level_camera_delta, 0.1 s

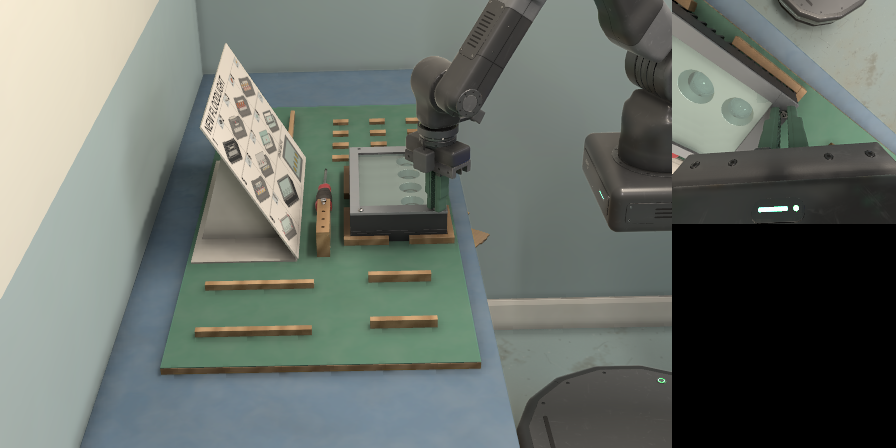R 153 847 1588, 0 100 0, 67 0 -74, 8. Base. Camera 932, -1 49 87, 100 3 0

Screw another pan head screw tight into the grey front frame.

R500500500500513500515 B500500500
